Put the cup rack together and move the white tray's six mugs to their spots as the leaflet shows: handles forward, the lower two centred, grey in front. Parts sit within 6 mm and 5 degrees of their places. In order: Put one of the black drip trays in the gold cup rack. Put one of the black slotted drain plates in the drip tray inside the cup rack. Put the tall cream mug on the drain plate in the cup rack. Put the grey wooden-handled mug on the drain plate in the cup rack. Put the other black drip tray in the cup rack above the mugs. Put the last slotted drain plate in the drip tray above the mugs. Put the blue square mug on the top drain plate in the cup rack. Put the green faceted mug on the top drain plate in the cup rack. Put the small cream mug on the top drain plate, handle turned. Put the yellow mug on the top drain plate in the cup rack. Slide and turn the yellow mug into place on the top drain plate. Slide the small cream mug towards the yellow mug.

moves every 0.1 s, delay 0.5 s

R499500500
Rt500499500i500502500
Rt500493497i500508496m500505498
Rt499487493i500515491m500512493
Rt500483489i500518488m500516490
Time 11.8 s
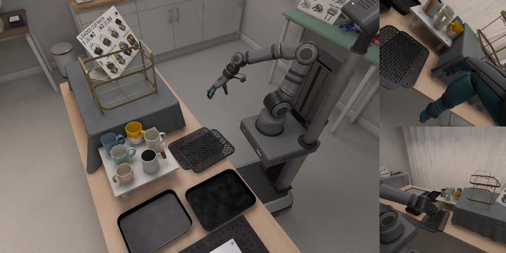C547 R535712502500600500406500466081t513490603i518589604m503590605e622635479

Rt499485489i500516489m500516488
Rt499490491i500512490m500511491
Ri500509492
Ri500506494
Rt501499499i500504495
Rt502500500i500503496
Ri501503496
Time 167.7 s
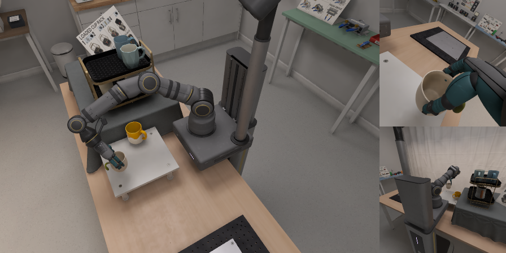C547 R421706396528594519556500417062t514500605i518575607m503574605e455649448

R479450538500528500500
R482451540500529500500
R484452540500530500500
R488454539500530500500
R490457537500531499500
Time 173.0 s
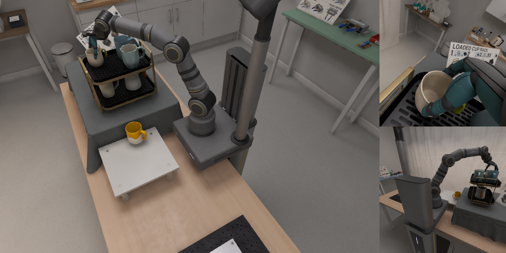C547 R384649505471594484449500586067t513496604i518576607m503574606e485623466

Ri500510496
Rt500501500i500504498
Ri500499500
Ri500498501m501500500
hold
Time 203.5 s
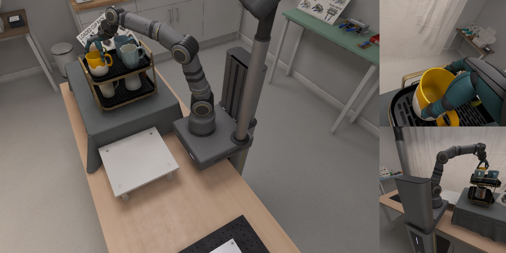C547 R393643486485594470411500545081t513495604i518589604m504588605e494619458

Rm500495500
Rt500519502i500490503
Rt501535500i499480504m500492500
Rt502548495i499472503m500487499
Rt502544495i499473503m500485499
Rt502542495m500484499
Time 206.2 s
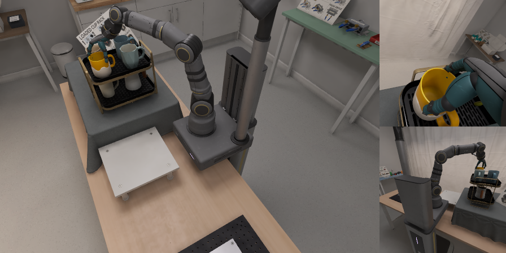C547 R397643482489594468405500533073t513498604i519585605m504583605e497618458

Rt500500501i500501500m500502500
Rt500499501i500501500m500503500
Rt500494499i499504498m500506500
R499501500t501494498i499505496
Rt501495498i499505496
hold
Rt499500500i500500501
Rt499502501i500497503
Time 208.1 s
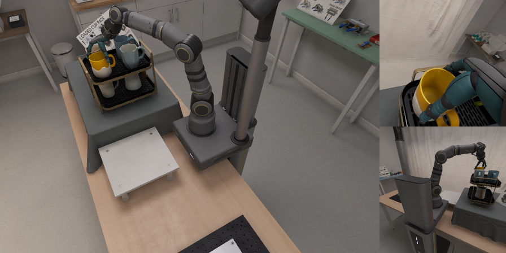C547 R397641482489594468405500532081t512488603i518590604m503590605e495618459

R489505541500524500500
R491505532501519500500
R494504523501514500500
R496502512500508500500
hold
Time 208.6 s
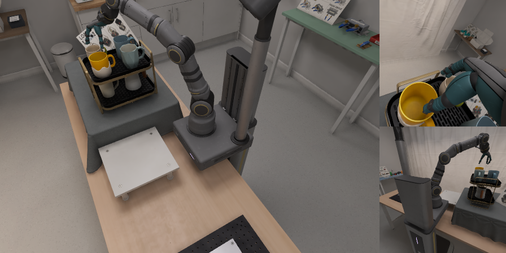C547 R395629491483594470413500549074t513498605i518583606m503586606e489621461

hold
hold
hold
hold
B503497500
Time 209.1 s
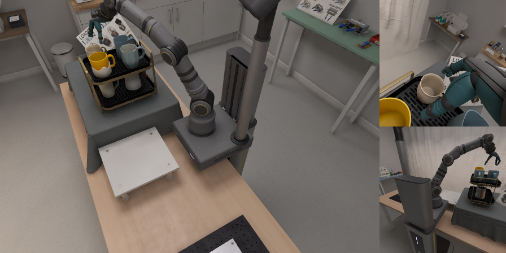C547 R392631505476594476430501572081t513492604i518585606m503587605e482624463

B510489499
B517482498
B518481498
B511488499
hold
hold
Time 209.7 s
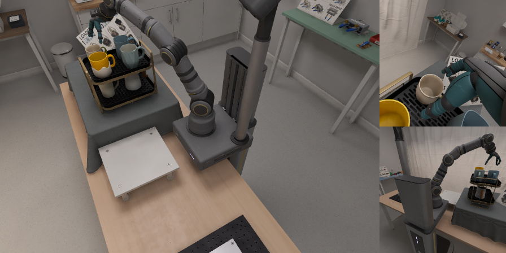C547 R390630506475594476430500572081t513492604i518585606m503587605e480624464

hold
hold
R498510500
R498520500
R499528500
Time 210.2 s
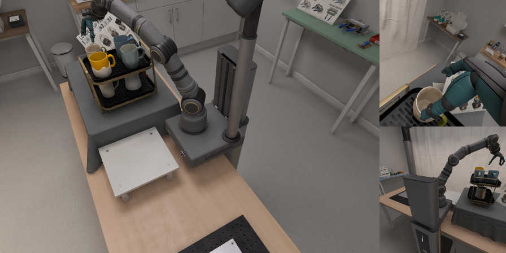C547 R382631509476594476431501572081t513492604i518585606m503587605e473624466

R499529500
R499527500
R499524500
R499521500
R500518500
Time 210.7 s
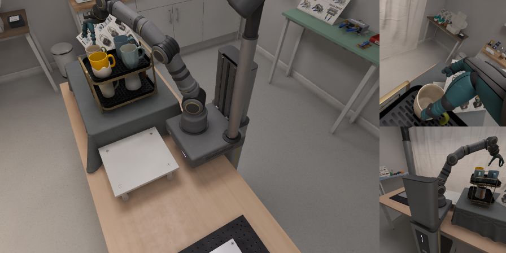C547 R382635509475594476431500572081t513492604i518585606m503587605e474623465

R500512500
hold
hold
Rt500506501i500500499m500497500
Rt500508501i500498500m500495500
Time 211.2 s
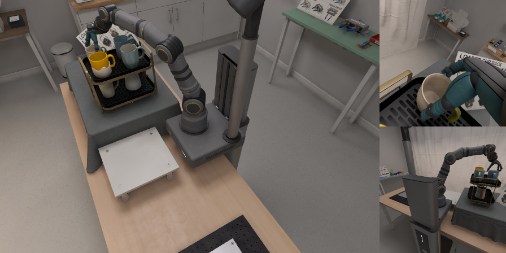C547 R382648509475594476431500572081t513492604i518585606m503587605e479621463

Ri500498500m500495500
Rt500501500i500504499m500495500
Rt500499500m500495500
Rm500495500
Rm500495500
Rm500495500
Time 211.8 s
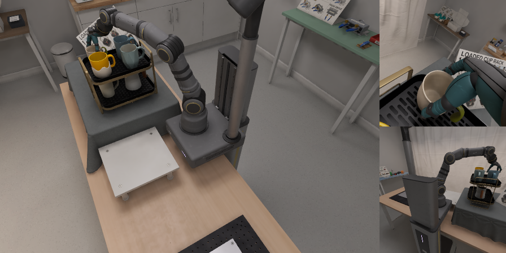C547 R382649509475594476431500572075t513496604i518583606m503585605e479621463

Rm500495500
Rt500516502i500492502
Rt501532499i499481503m500492499
Rt502544494i499473502m500487498
Rt502539494m500483497
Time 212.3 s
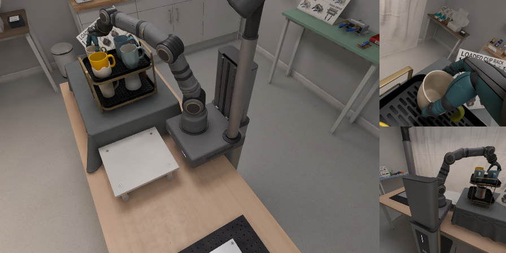C547 R382649509475594476431500572074t513496604i518586605m504577605e479621463

Ri499478501m501481497
hold
Rt501538493
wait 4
R500498498500498500500
R500496496500497500500
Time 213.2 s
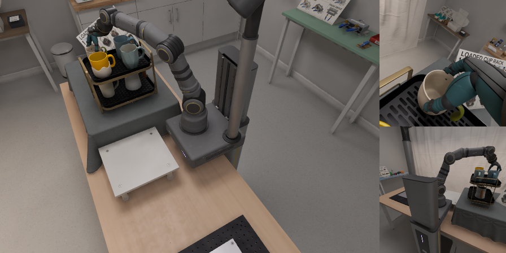C547 R382649509475594476431500572063t513502605i518578607m503577605e479621463

R501496493501495500500
R502497490501494500500
R503498489500492500500
R503499489500492500500
R502502492500494500500
R501505495
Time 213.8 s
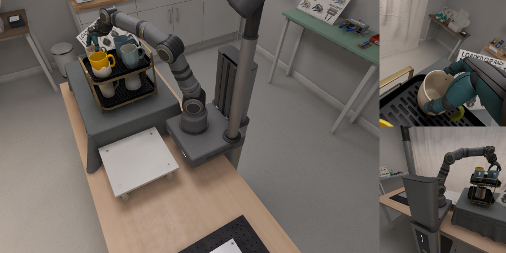C547 R382648508476594475429500570063t513502605i518578607m503577605e480620463

hold
hold
hold
hold
hold
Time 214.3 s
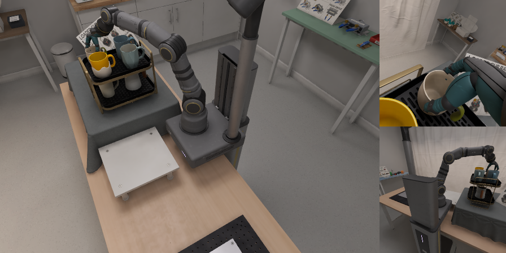C547 R384648504479594474422500562063t513502605i518578607m503577605e482619463

R500501499
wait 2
Rt500538494i499480501
hold
R499501500500499500500
hold
R499502500t500520499i500490501m500491499
Rt501500500i500499500m500499500
Rt500499500i500501500m500501500
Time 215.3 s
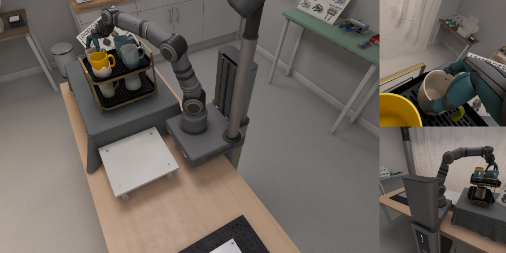C547 R384649504479594474422500562063t513502605i518578607m503577605e482619462

Rt500499500i500502500m500502500
Rt499499500i500501500m500502500
Rt500499501i500501500m500503500
Rt500494500i499507497m500508500
Rt500493499i499510495m500508500
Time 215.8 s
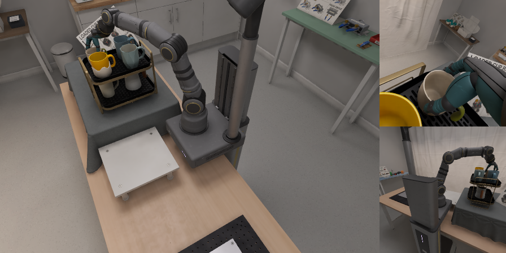C547 R384649504479594473421500562066t513500605i518579607m503578605e482619463

Rt500494498i499511494
Rt500496498i500510494
Rt500499500i500503498
Ri501498501
Rt500501501i500495504
Ri500494503
hold
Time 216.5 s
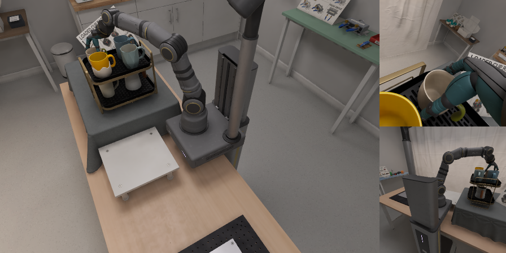C547 R384649504479594473421500562081t513491604i517591603m503587605e482619463

Rt500501500
R500493500
R501480500
R506469499t500496499i500503499m500504499
R515464496t500491496i500509496m500509496
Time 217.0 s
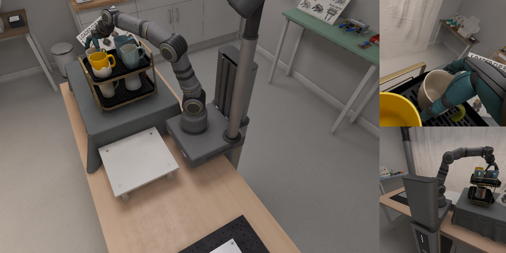C547 R384649504479594473421500562081t513491604i518589604m503587605e482619463

R526466492t501486493i500514492m500514493
R536470489t499487492i500513491m500513492
R541474487i500509494
R542477487
R537481489t498498498
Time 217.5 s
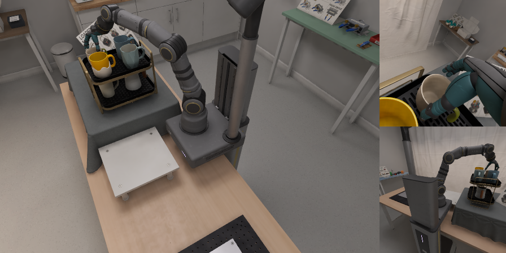C547 R385642503479594473421500562081t513490603i518589604m503589605e483619463

R528485491t501499499
R517491494
hold
R501499499
hold
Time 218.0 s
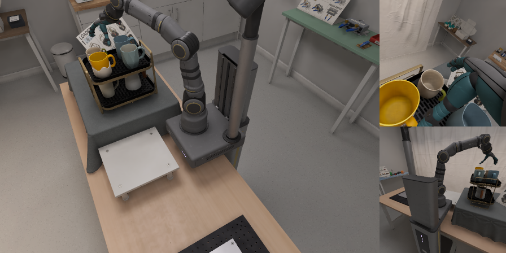C547 R402629498478594474421499562081t512476595i518604595m503604596e499616461

hold
hold
hold
hold
hold
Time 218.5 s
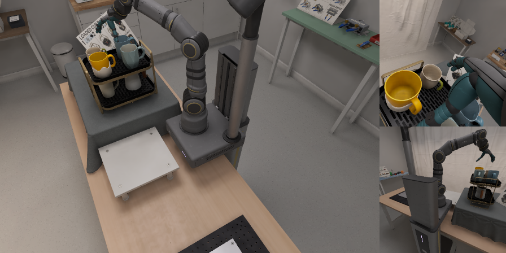C547 R408626497479594473421500562081t513475595i518604595m503604596e503616461

hold
hold
hold
hold
hold
